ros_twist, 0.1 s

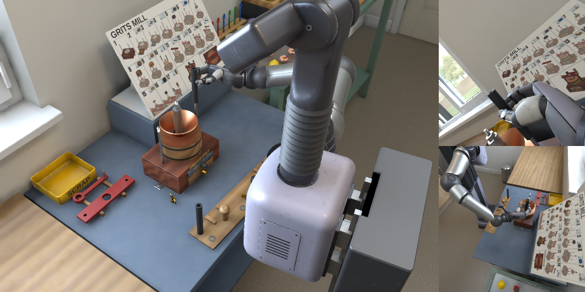R 478 -431 1046, 43 90 1, 90 -43 2, 12, tips 15 27 105, 20 51 105, 7 51 105, -8 36 47. Base. Camera -55 506 1795, 32 -65 -69, -90 -44 -1

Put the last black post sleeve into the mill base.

twist: {linear: {x: 0.001, y: 0.000, z: -0.065}, angular: {x: 0.00, y: 0.00, z: 0.00}}
gripper: {position: 0.000}
thumb: {thumb_x: 0.000, thumb_y: 0.000, thumb_z: 0.000}
index: {index_x: 0.000, index_y: 0.000, index_z: 0.000}
middle: {middle_x: 0.000, middle_y: 0.000, middle_z: 0.000}
ring: {ring_x: 0.000, ring_y: 0.000, ring_z: 0.000}
cmd_vel: {linear: {x: 0.000, y: 0.000}, angular: {z: 0.00}}
